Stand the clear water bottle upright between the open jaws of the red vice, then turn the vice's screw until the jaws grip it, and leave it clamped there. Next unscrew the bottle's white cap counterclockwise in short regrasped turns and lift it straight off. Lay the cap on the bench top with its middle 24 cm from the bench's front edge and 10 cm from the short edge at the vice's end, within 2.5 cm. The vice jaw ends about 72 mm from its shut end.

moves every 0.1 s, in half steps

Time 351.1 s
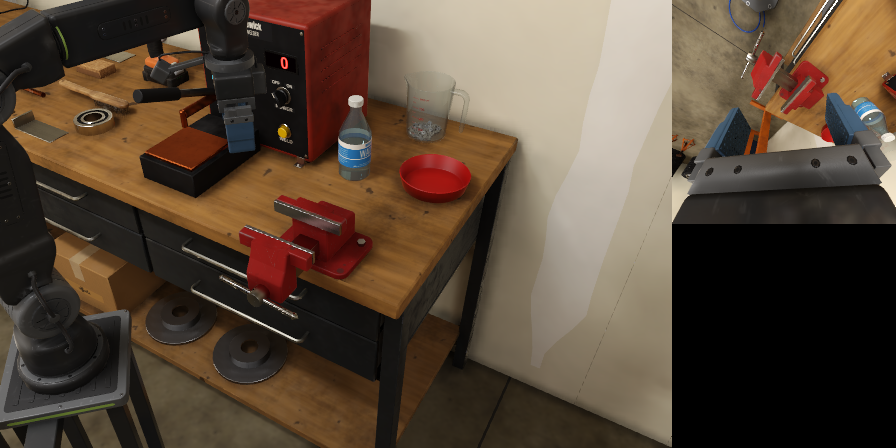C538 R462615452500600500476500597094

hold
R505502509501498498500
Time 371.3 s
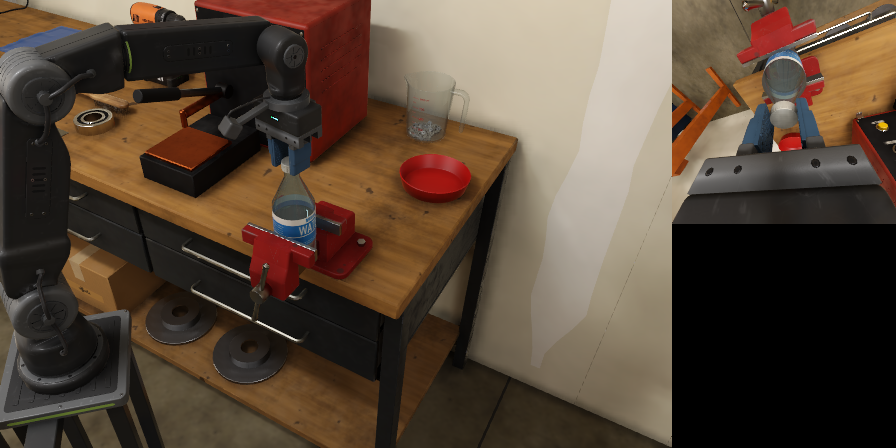C538 R482630452500600500424500566031

R500500500500454500500
R500500500500412500500
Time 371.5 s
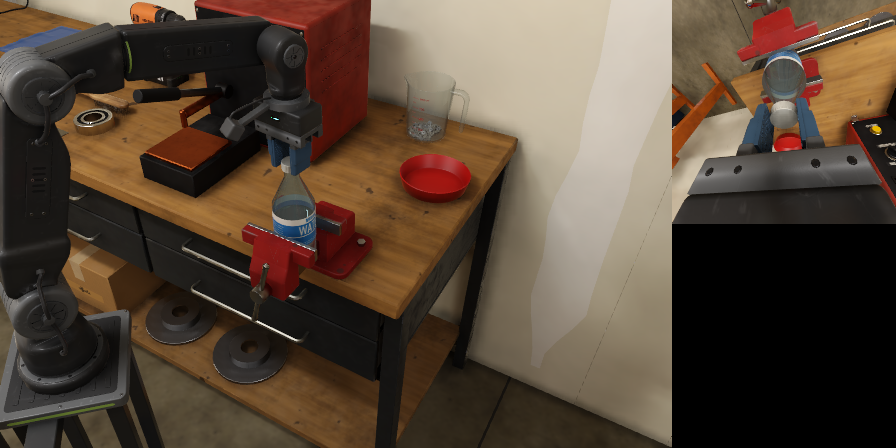C538 R482630452500600500417500555031

R500500500500388500500
R500500500498384501500
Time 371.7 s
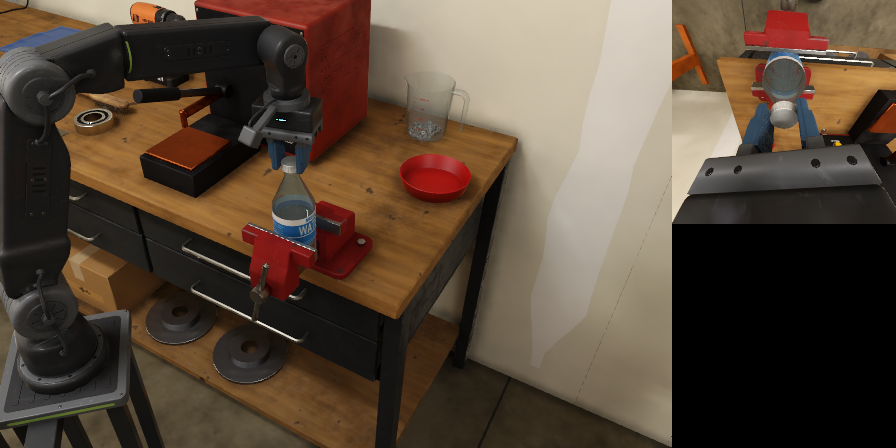C538 R482630452500600500402500518031

R500500500498386501500
R500500500500386500500
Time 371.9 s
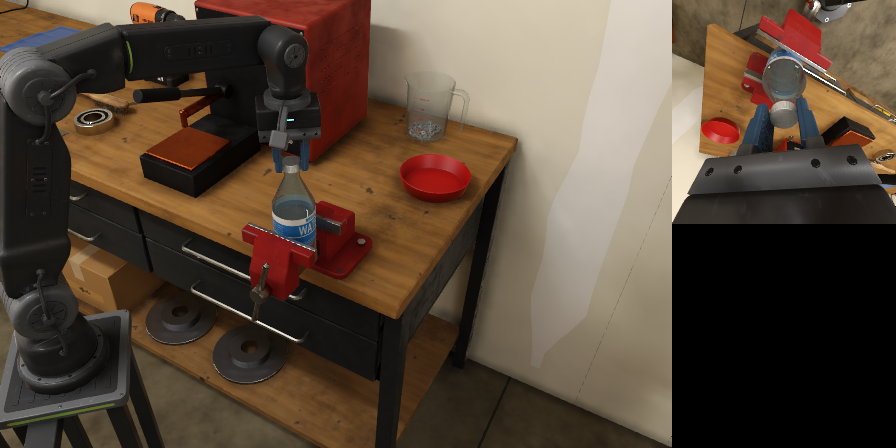C538 R482630452500600500403500476031

R498500501500386500500
R498500501500394500510
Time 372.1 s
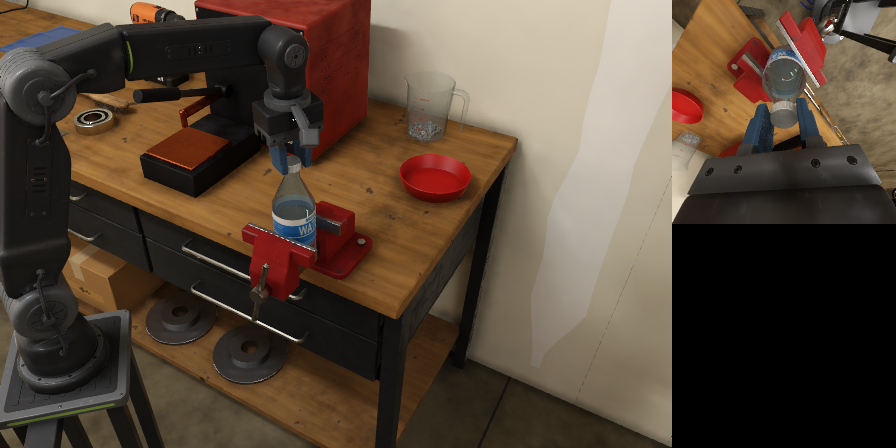C538 R482630452500600500415500447031

R498502501500432500500
hold
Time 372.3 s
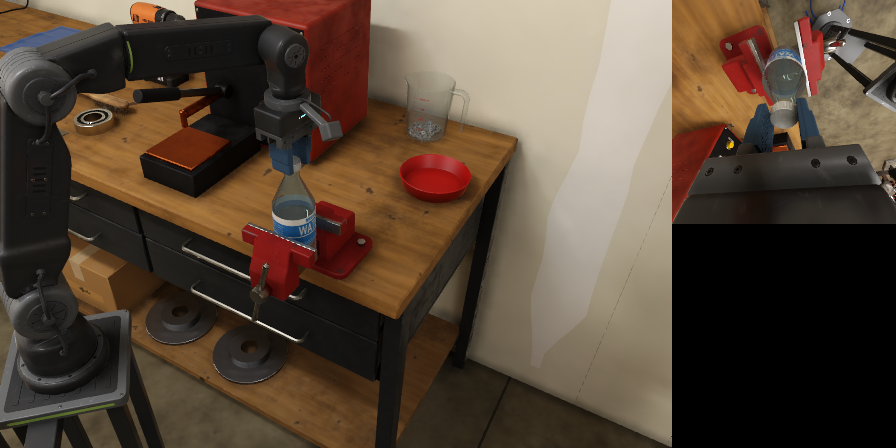C538 R482630452500600500441500419031

hold
R500500500500500500500
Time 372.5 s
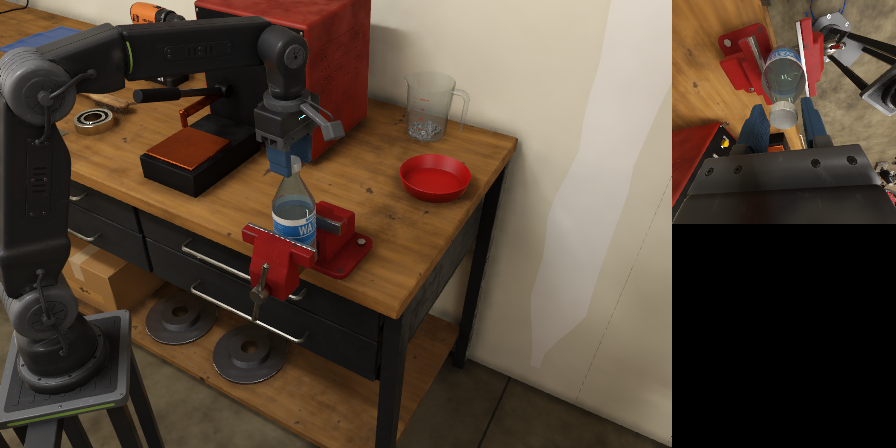C538 R482630452500600500443500418041

hold
R500500500500508500500
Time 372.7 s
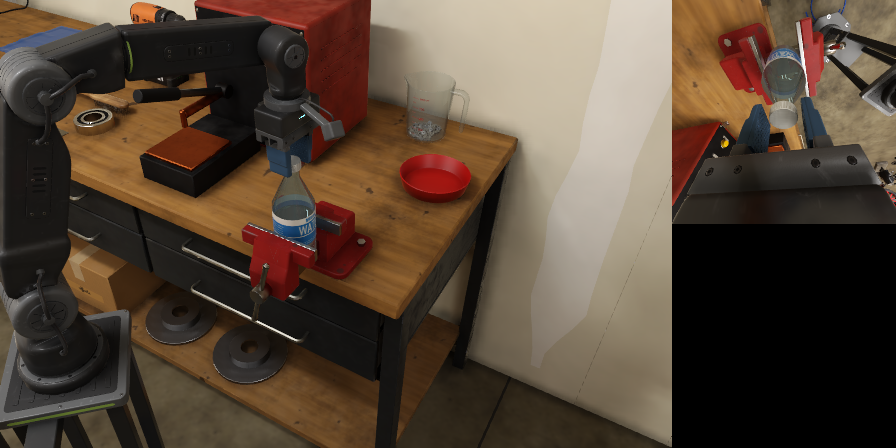C538 R482630452500600500443500418041

R500500500500548500500
R500500500500588500500
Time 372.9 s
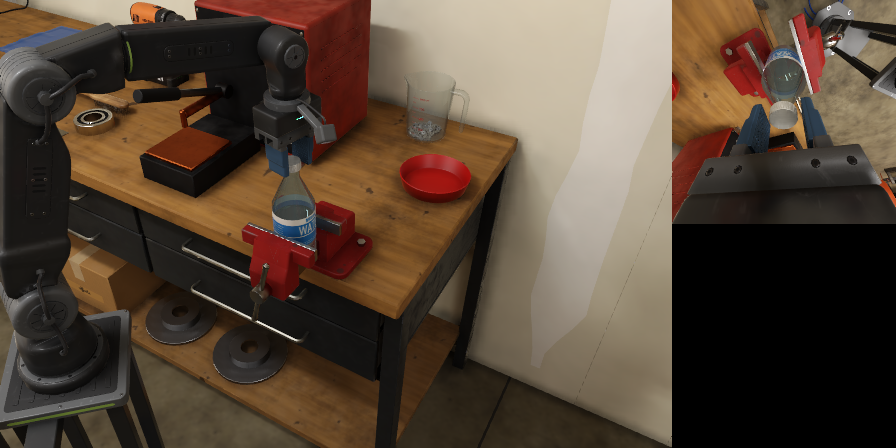C538 R482630452500600500425500433041

R500498500500608500500
R500500500500612500500
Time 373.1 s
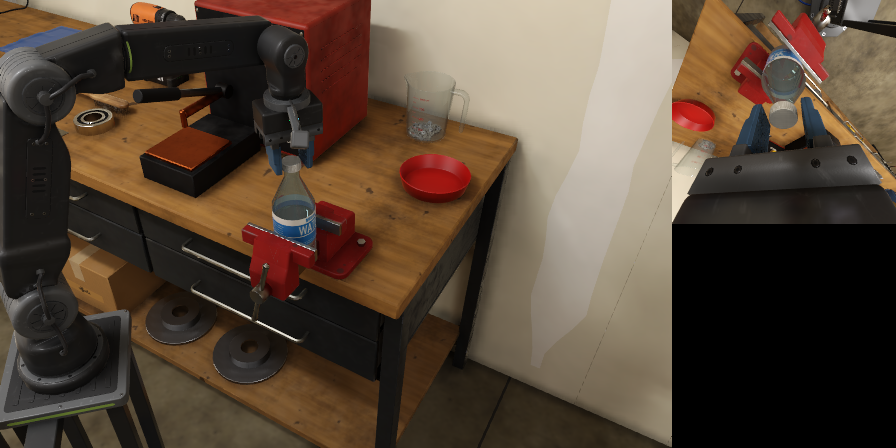C538 R482630452500600500405500468041

R500500500500614500500
R500500500500614500500
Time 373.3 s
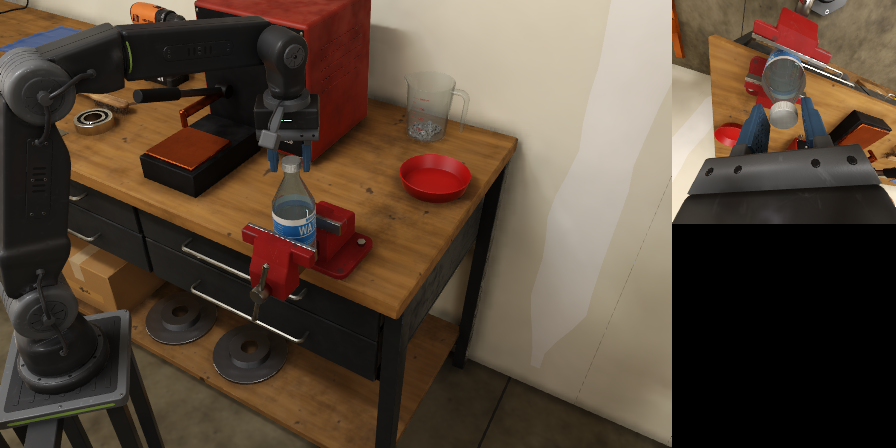C538 R482630452500600500400500510041

R500500500500614500500
R500500500500606500476
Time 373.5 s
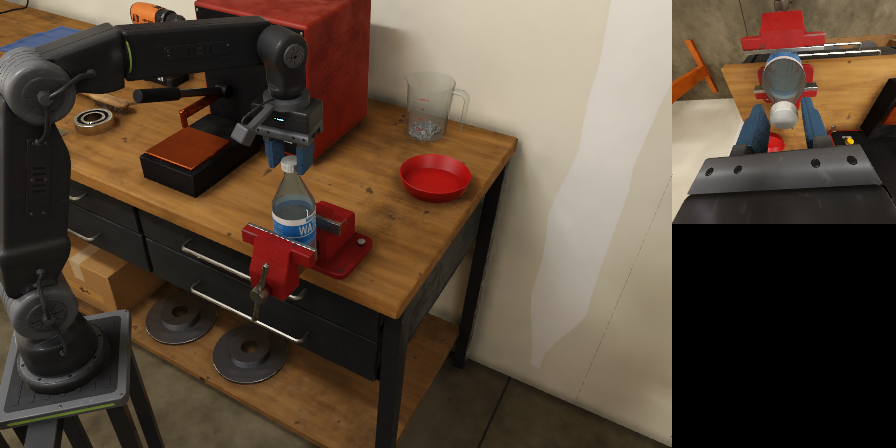C538 R482630452500600500408500540041

R500500500500568500500
hold
